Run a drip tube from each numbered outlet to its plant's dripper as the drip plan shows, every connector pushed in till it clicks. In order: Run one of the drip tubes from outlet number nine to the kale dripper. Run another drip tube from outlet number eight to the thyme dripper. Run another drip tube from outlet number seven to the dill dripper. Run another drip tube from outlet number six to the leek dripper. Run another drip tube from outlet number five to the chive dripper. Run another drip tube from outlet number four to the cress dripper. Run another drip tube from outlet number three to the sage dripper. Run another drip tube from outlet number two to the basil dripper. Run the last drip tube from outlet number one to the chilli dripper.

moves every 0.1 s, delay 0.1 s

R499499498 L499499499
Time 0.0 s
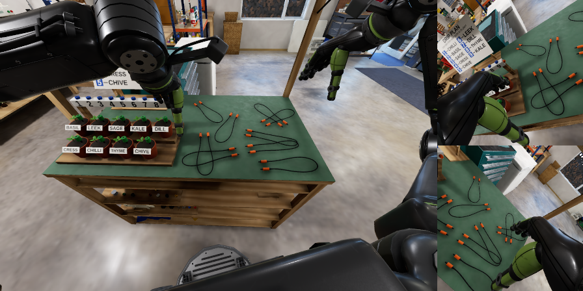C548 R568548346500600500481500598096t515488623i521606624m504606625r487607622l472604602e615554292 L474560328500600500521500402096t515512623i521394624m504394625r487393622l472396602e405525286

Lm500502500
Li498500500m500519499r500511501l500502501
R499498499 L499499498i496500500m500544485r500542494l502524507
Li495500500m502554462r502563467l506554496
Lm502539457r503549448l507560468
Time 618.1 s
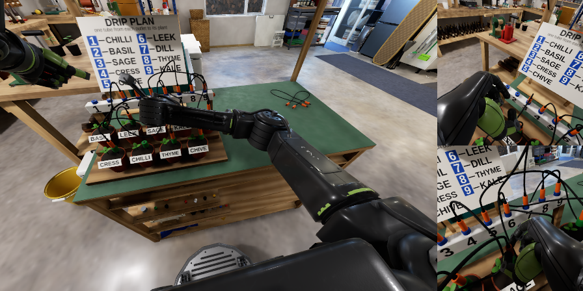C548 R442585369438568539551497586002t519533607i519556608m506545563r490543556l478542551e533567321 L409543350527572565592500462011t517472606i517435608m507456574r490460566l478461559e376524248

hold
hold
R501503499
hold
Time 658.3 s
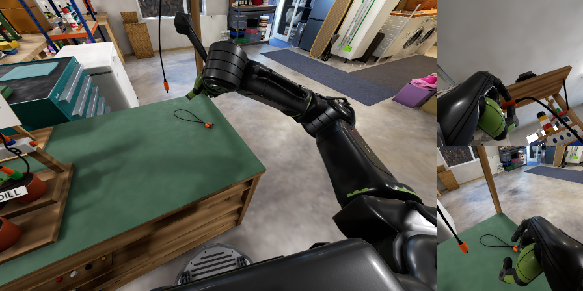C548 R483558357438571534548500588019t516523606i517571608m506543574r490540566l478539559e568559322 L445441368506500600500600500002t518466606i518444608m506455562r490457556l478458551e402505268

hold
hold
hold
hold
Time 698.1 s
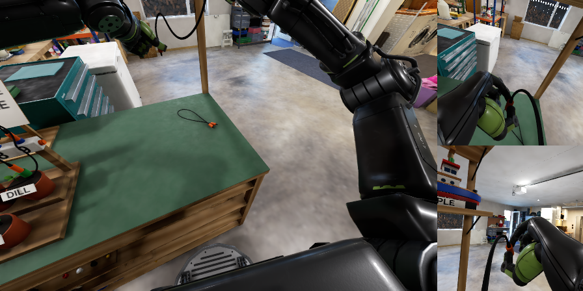C548 R511504384473548584544429555002t519533606i520557608m506545562r490543556l478542551e578536317 L457534378548566558575504434002t517466606i519443608m506455563r490458556l478458551e403512276

R497498498 B495535517
B495540520
B494546522
B493551524
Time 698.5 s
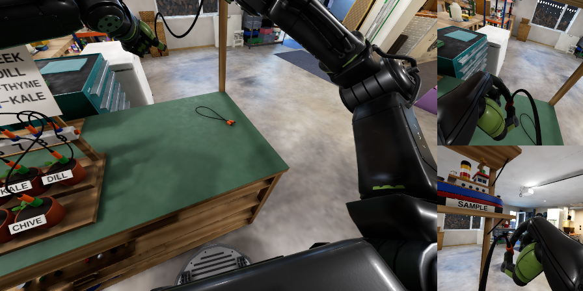C548 R511504384474548584544429555002t519533606i520557608m506545562r490543556l478542551e581536318 L457534378548566558575504434002t517466606i519443608m506455563r490458556l478458551e405512277

B492555527
Rt499507496i500492496 B491558529
B491561530
B491563530
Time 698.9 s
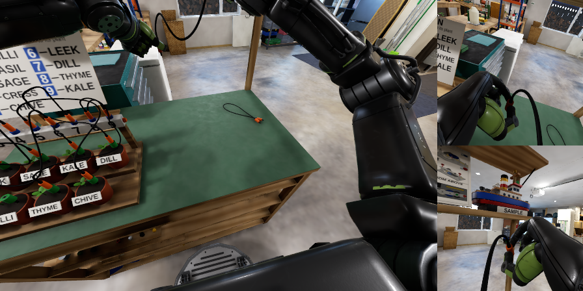C548 R511504384474548584544429555002t518534607i518557609m506545562r490543556l478542551e578536317 L457534378548565558575504434002t517466606i519443608m506455563r490458556l478458551e402512275

B490565531
Lt502494497r500499499 B490566532
B490566533
B490566532
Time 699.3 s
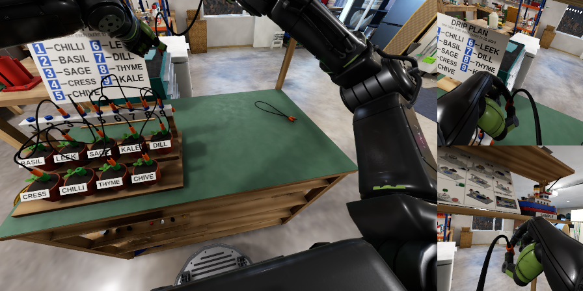C548 R511504384474548584544429555002t517534606i518557609m506545562r490543556l478542551e583536318 L457534378548565558575504433002t518466606i519443608m506455563r490457556l478458551e407512278

B490565532
B491563531
B491561530
B492558528
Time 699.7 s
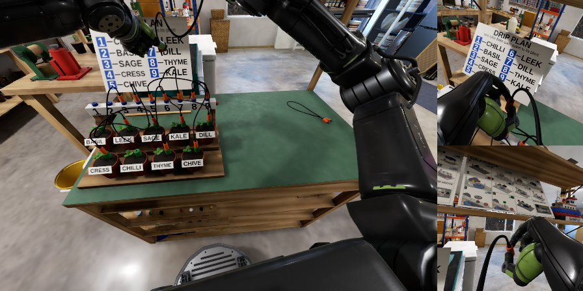C548 R511504384474548584544429555002t517534606i518557609m506545562r490543556l478542551e583536318 L457534378549565558575504433002t519466606i519443608m506455563r490457556l478458551e407512278

B492554526
B493550524
B494545522
B495539519
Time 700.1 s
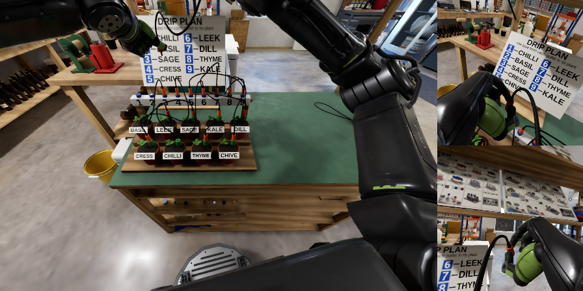C548 R511504384474548584544429555002t517534606i518557609m506545562r490543556l478542551e579536318 L457534379549565558575504433002t519466606i519443608m506455563r490457556l478458551e403512276

B495533516
B496528514
B497522511
B498515507
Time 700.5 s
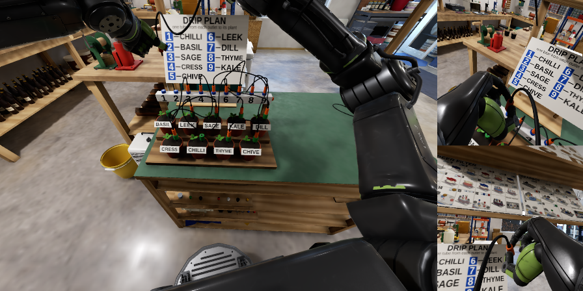C548 R511504384474548584544429555002t517534606i518557609m506545562r490543556l478542551e579536318 L457534379549565558575504433002t519466606i519443608m506455563r490457556l478458551e404512276

B499508503
hold
hold
hold
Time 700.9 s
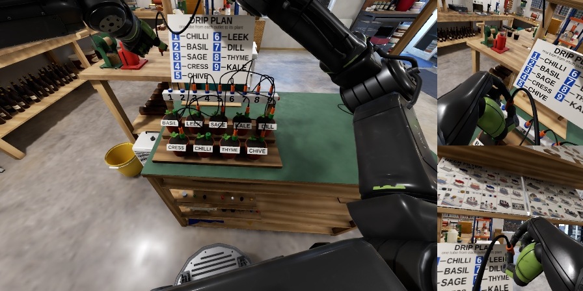C548 R511504384474548584544429555002t517534606i518557609m506545562r490543556l478542551e579537318 L457534379549565558575504433002t519466606i519443608m506455563r490457556l478458551e404512276

hold
hold
hold
hold
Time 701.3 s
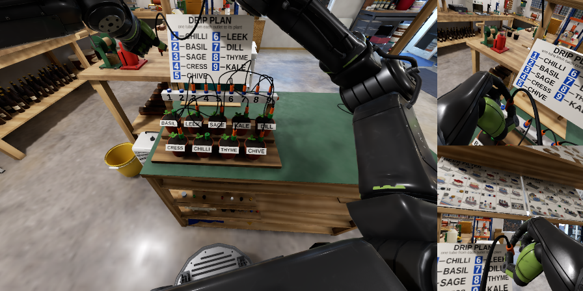C548 R511504384474548584544429555002t517534606i518557609m506545562r490543556l478542551e578536318 L457534379548565558575504433002t519466606i519443608m506455563r490457556l478458551e403512276

hold
hold
hold
R500503504496500503500 L496518508
R499507509491501506500 L492537517
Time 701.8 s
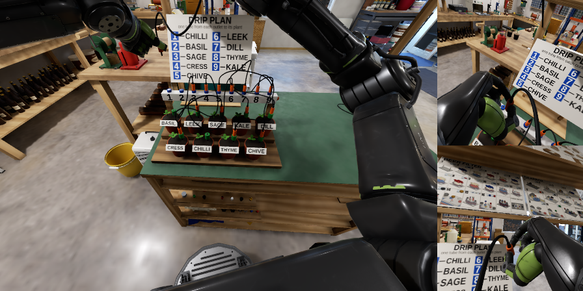C548 R511504384474548584544429555002t517534606i518557609m506545562r490543556l478542551e578536318 L457534379548565558575504433002t519466606i519443608m506455563r490457556l478458551e403512276

R498510512489501508500 L490547521500500499500e499523515
R498509511490501508500 L491545521e501522514
R499508510490501507500 L497543520e506523516
R500507509490501507500 L503541519e511524519
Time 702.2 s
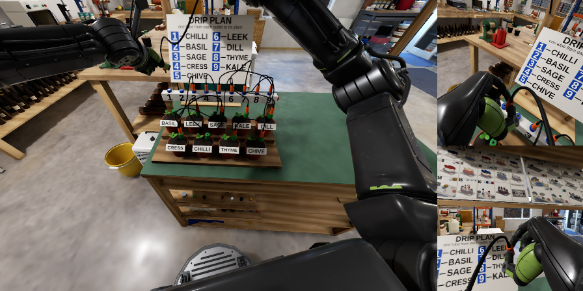C548 R511508388469557576552443564002t517534606i518557609m506545562r490543556l478542551e575537319 L454552387549565558575503433002t519466606i519443608m506455562r490457556l478458551e403522281

R500507509490501508500 L508533517e514520518
R500508509490501507500 L511525513
R500505505494501504500 L507513507
Ri502491494 L502503501
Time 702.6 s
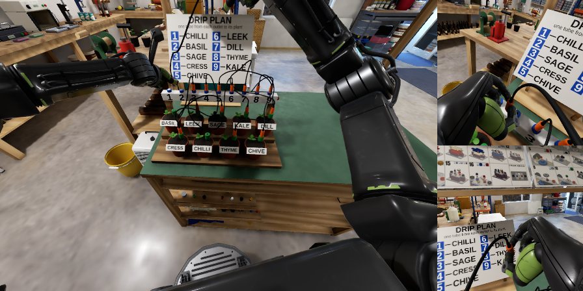C548 R510513393463565567559461571002t517534606i518557609m506545562r490543556l478542551e570537320 L457569396549565558574503433002t519466606i519443608m506455562r490457556l478458551e408531289

hold
hold
hold
hold
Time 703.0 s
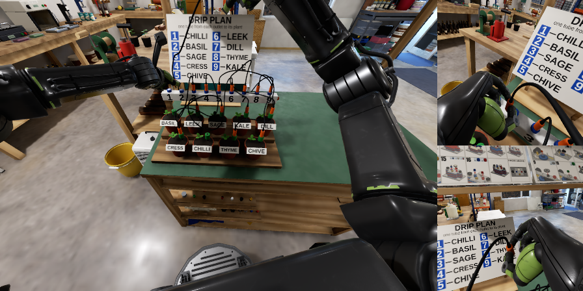C548 R510513393463565567559461571002t517534606i518557609m506545562r490543556l478542551e570537320 L457569396549565558575503433002t519466606i519443608m506455562r490457556l478458551e408531289

hold
L499499499
L499499499
hold
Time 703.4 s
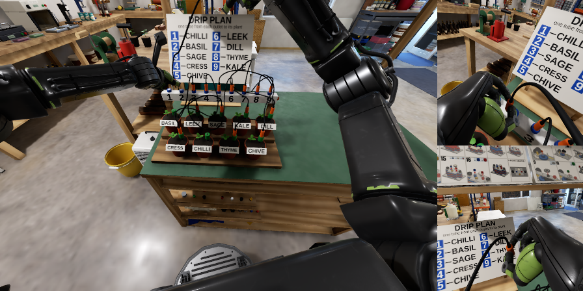C548 R510513393463565567559461571002t517534606i518557609m506545562r490543556l478542551e570537320 L457569396549565558575503433002t519466606i519443608m506455562r490457556l478458551e408531289

hold
L508506509
L514513518
L511512513
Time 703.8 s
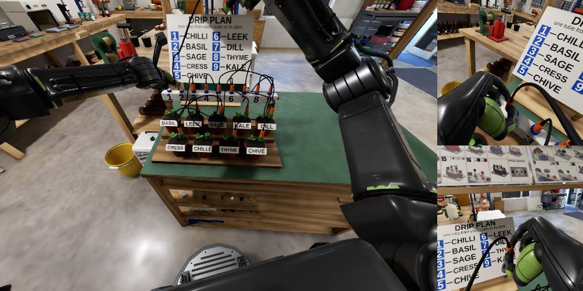C548 R510513393463565567559461571002t517534606i518557609m506545562r490543556l478542551e570537320 L458570398549565558575503433002t519466606i519443608m506455562r490457556l478458551e410532291

L503505504
L499502498
L499503497
L499504498
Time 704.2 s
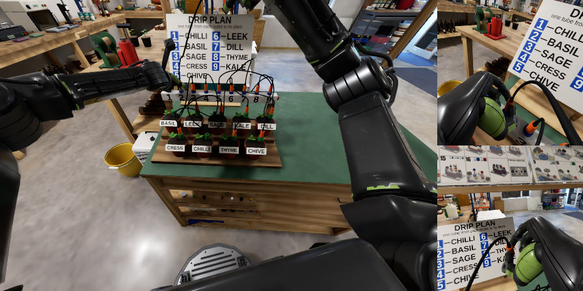C548 R510513393463565567559461571002t517534606i518557609m506545562r490543556l478542551e570537320 L461574401549565558574503433002t519466606i519443607m506455562r490457556l478458551e414535293

L500504499t499494498i501508495
L500504499
hold
hold
